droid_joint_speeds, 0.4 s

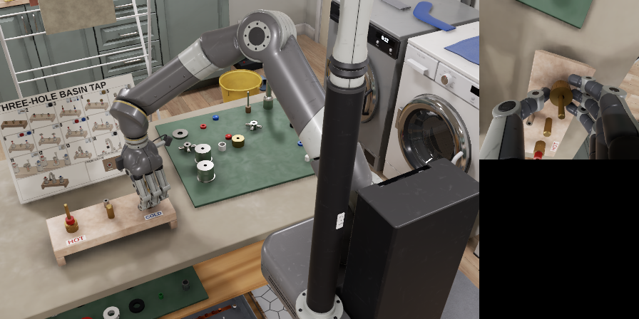R joints -7 41 35 96 -45 61 -155, 542 314 99, 0 0 -100, -98 -22 0, 35, tips 0 -27 175, 30 24 177, 0 32 178, -30 26 177. Torso joints 814. Base. Camera -552 558 1054, 71 -35 -61, -45 -89 -2

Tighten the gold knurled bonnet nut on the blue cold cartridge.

[0.00, -0.01, 0.00, 0.01, 0.00, 0.00, 0.00, 0.88, 0.000, 0.037, -0.016, 0.000, -0.026, -0.007, 0.000, -0.031, -0.010, 0.000, -0.027, -0.008, 0.000, 0.000, 0.000, 0.000]
